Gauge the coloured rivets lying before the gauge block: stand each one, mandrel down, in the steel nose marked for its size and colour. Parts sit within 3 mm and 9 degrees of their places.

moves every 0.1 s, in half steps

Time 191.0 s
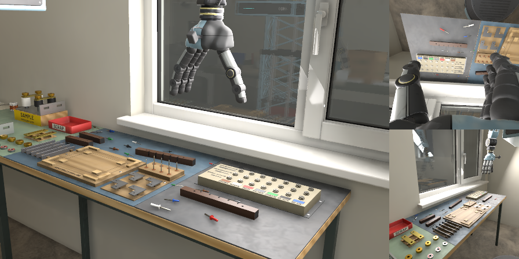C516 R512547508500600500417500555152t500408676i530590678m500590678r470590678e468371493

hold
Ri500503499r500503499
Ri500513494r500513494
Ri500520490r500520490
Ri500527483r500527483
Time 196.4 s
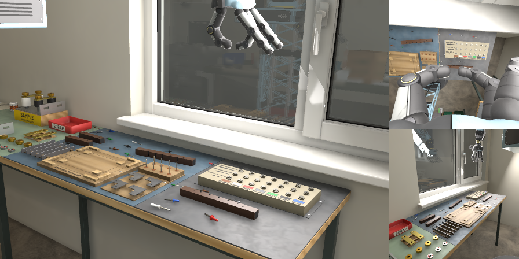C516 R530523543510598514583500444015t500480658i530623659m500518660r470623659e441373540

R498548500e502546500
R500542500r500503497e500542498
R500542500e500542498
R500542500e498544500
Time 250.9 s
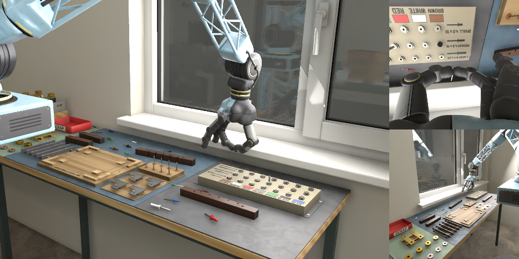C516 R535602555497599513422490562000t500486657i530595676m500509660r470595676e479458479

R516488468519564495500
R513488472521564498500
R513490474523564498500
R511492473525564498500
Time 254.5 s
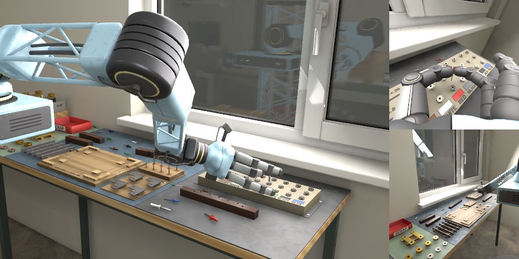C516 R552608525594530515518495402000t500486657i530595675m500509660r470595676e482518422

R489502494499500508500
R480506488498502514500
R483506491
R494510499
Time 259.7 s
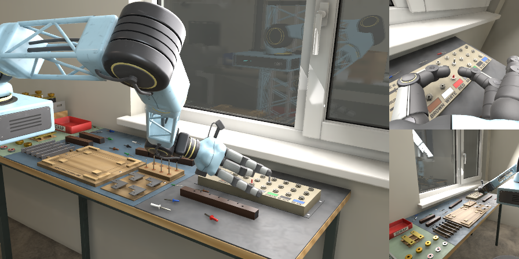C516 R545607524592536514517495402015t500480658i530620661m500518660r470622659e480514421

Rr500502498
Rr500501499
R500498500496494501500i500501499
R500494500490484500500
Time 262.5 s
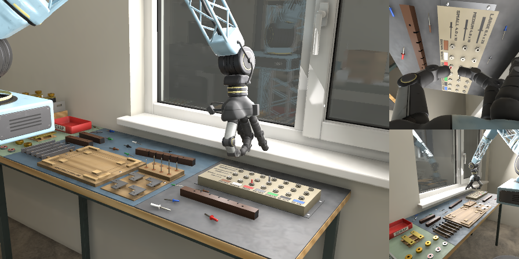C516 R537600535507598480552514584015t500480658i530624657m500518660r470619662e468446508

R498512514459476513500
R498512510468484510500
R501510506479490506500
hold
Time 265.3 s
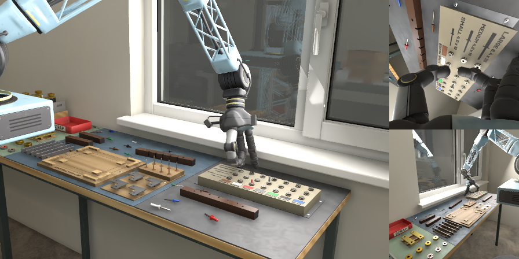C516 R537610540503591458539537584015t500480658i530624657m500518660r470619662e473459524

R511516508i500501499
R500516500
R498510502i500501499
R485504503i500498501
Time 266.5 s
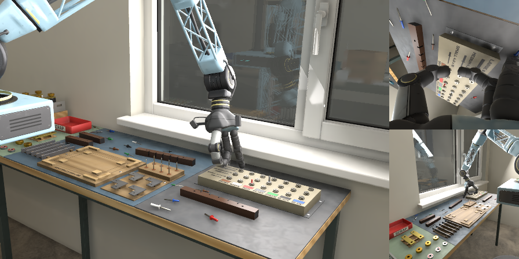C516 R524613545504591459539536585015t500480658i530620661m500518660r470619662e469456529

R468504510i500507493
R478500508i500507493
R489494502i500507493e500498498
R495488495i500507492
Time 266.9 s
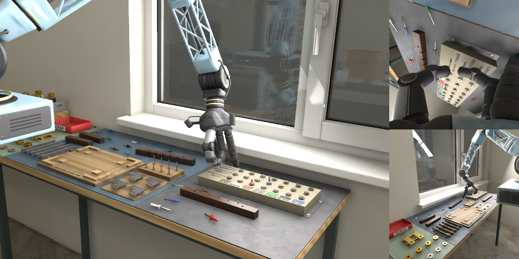C516 R520612546504591458539537584015t500480658i530623659m500518660r470619662e468455530

R493480495i500509490
R492470501i500505495
R494464509i500503497
R498464512i500502498
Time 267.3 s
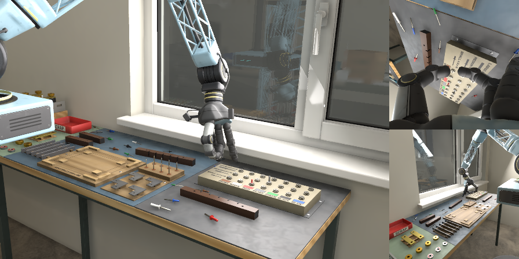C516 R519606546504591458539538584015t500480658i530624657m500518660r470619662e466452529

R498466512i500502498
R497478508
Ri500502498
hold
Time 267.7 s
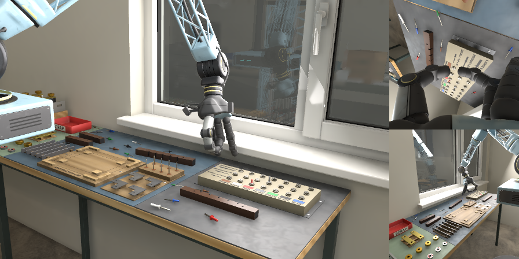C516 R519603548503591458539538584015t500480658i530623658m500518660r470619662e464449528

hold
hold
R501514506
R504530511
R504542513
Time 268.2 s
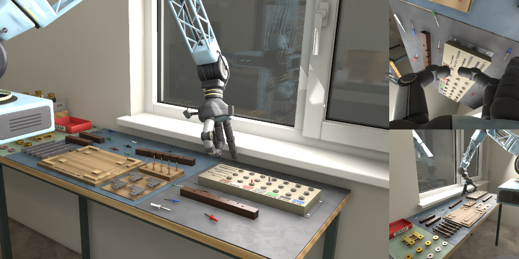C516 R519606549503591458539538584015t500480658i530623658m500518660r470619662e465451530

R504540511
R504532509
R505524507
R502514500
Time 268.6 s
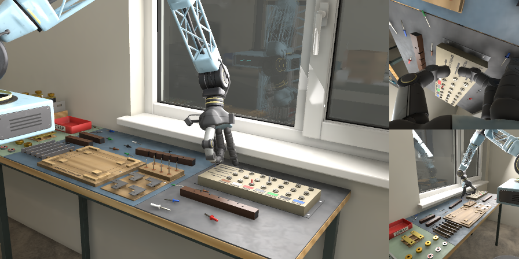C516 R520613551503591458539538584015t500480658i530623658m500518660r470619662e467457533

R497506491
R492500486
R491498484
R492500486
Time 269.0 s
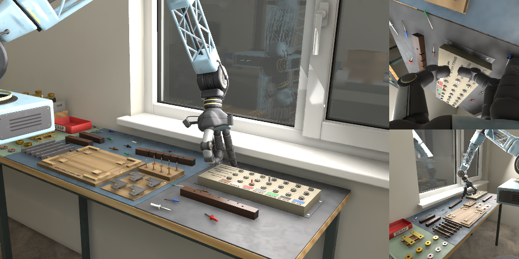C516 R519613549503591458539538584015t500480658i530623658m500518660r470619662e467456532

R494500489
R496500491
R497496495
R498488498
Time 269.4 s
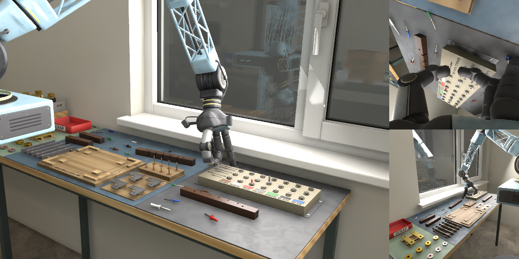C516 R518613547503591458539538584015t500480658i530623658m500518660r470619662e467455532

R498478500e494484487
R500468498e493482482
R505466497
R509468497
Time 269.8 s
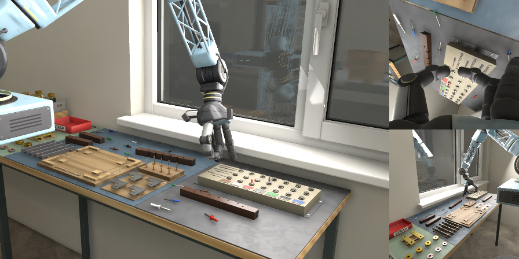C516 R518607546503591458539538584015t500480658i530623658m500518660r470619662e465452529

R509470497
R506480499
hold
hold
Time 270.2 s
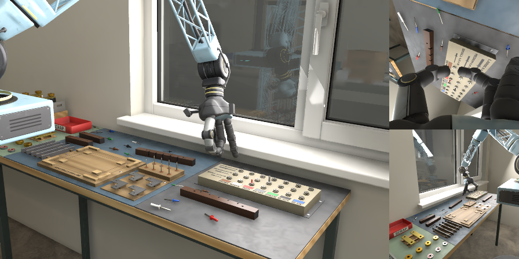C516 R520603546503591458539538584015t500480658i530623658m500518660r470619662e464449527

hold
hold
R503488496498492498500
R510476492497482495500
R522470490493470493500
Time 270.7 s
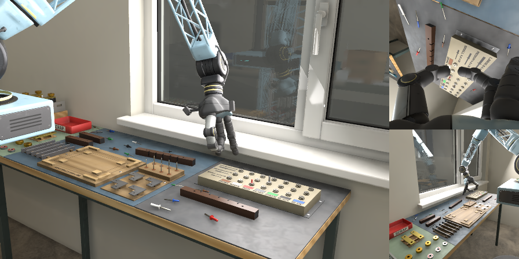C516 R521601545507590457535538586015t500480658i530623658m500518660r470619662e462447527

R535474488489464492500
R542482491487462492500
R542490493486464489500
R531502497487470492500
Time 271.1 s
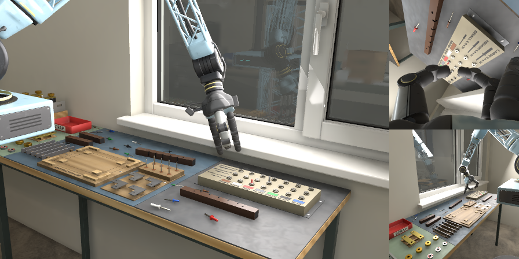C516 R529597543525585454513544589015t500480658i530623658m500518660r470619662e459445530

R520510502491478494500
R510508502
R504502501498496498500
R500500500
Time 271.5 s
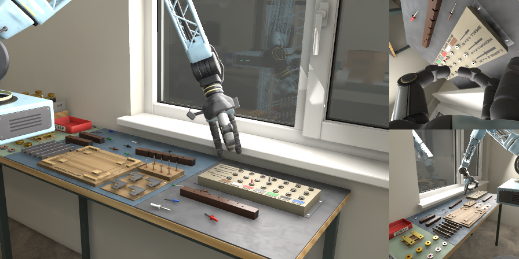C516 R532598543530583453507547588015t500480658i530623658m500518660r470619662e458446533

hold
hold
R492512511
R482524521
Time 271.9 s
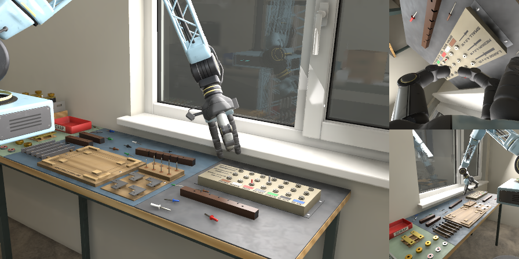C516 R531600545530583453507547588015t500480658i530623658m500518660r470619662e458447534

R477530528e506520521
R479528527
R491528519
R500530512
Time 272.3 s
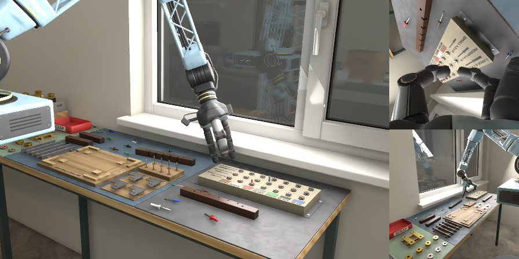C516 R527605549530583453507547588015t500480658i530623658m500518660r470619662e459451538

R505528507
R505520505
R504514503
R502512502
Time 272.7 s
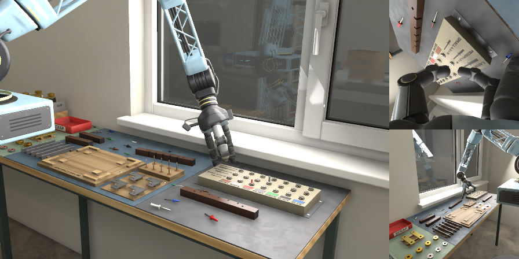C516 R528610550530583453507547588015t500480658i530623658m500518660r470619662e461454541

Ri500502498
R500506500
hold
Ri500503497
hold
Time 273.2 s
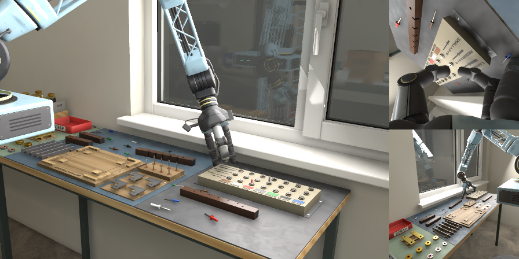C516 R528610550530584455507546589015t500480658i530623659m500518660r470619662e462454540

R500494500i500504496
R500476500
R505470493i500504495
R516480478i500504496
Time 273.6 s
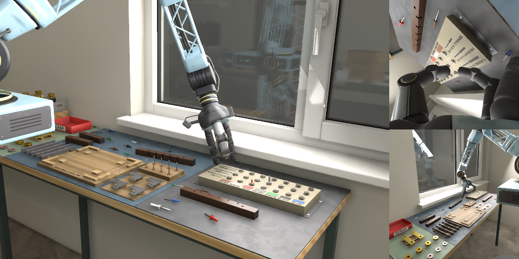C516 R529607550530583454507546588015t500480658i530623659m500518660r470619662e460452539

R519500471
R513514482
R503516496i500504497
R500512502
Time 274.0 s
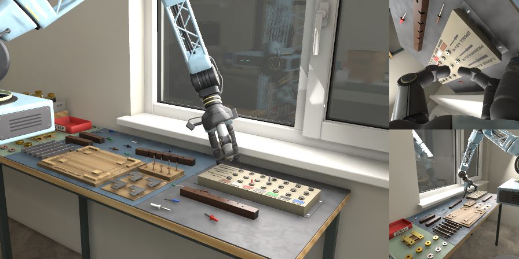C516 R531608546530583453507547588015t500480658i530624658m500518660r470619662e462453538

R492508497i500501499
R477502492e496494497
R465500492
R461500489
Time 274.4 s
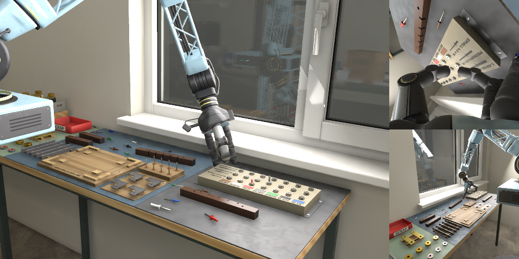C516 R527609545530583453507547588015t500480658i530625657m500518660r470619662e461452538

R463500489
R465498490
R465498492
R465500492
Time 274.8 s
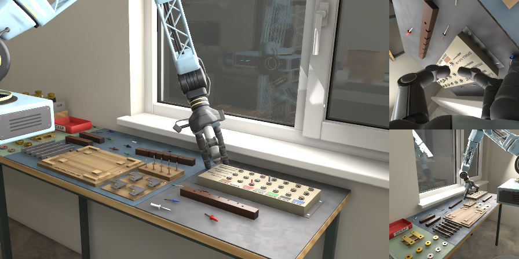C516 R520609543531583453507547588015t500480658i530625657m500518660r470619662e458450539

R465500490
R467500490
R473498491
R484496497r500503497
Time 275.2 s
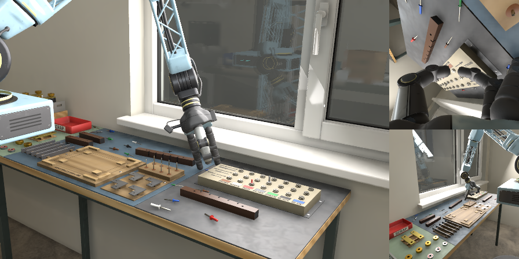C516 R514609541531583453507547588015t500480658i530625657m500518660r470619662e455447540

R494490497
R497482495r500503497
R492474497r500503497
R489468502
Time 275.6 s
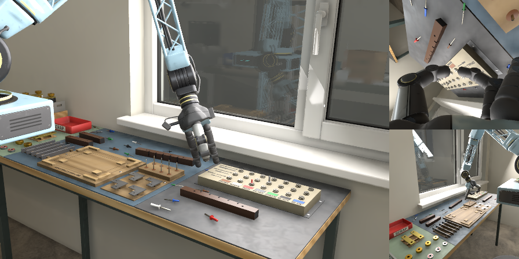C516 R513605541530583453507547588015t500480658i530625657m500518660r470617664e453444539

R489466506r500505496
R489464506
R491472504
R495486503r500505496e498492489
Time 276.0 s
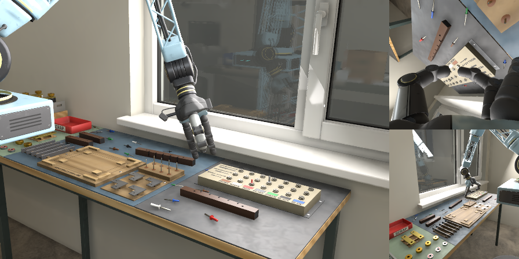C516 R510599542530583453507547588015t500480658i530625657m500518660r470621661e449439537

Rr500504496
hold
Rr500504496
R500498500
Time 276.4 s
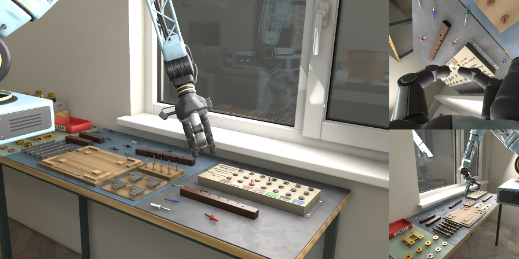C516 R510598542530583453507547588015t500480658i530625657m500518660r470621660e450439536

R507490497502492500500
R517482495506482499500
R538480495511472498500
R558486496511464496500
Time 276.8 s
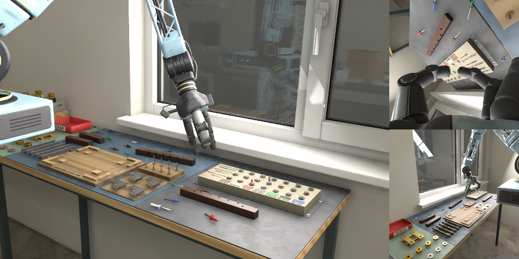C516 R513596542534584458500545589015t500480658i530625657m500518660r470621660e448436532

R582496498511458494500r500505496
R591506502512454492500
R582512505510458490500r500502498
R566516508508464489500
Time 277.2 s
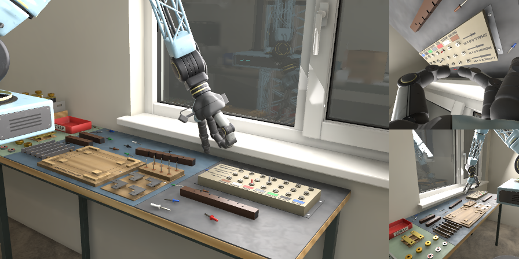C516 R531596542549585478474538589015t500480658i530625657m500518660r470625657e450436529

R547518510506470491500
R533520510503476492500
R519518507503484494500e519514495
R507510505e511508498
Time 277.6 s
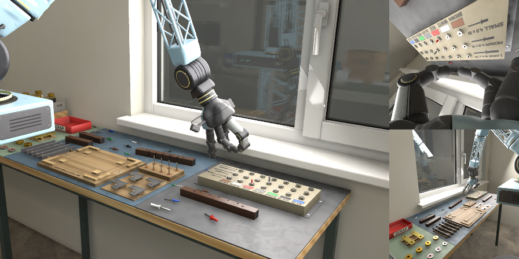C516 R538600544555582489461538584015t500480658i530625657m500518660r470625657e453439530

Re502502498
hold
hold
R491512506
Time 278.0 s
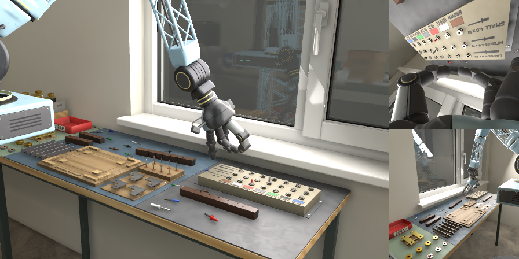C516 R539600545556582490460537584015t500480658i530625657m500518660r470625657e453440530

R481522515
R474530520
R476530520
R485532516
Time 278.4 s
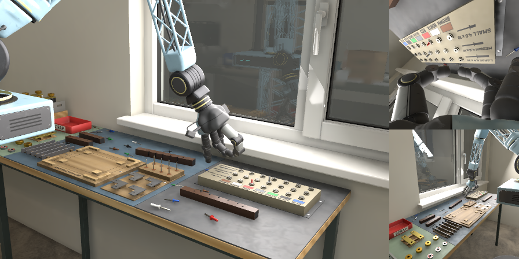C516 R534605548556582490460537584015t500480658i530625657m500518660r470625657e455442532

R495532515
R501526514
R502520511
R503514507
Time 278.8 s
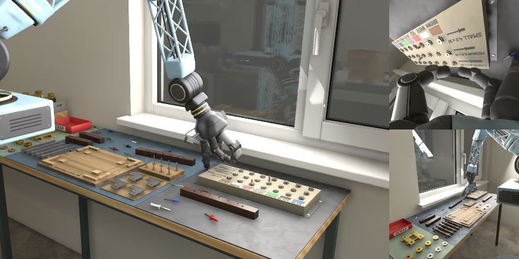C516 R534611551556582490460538584015t500480658i530625657m500518660r470625657e458447534

R500512502
R500508500
hold
R500504500498500498500
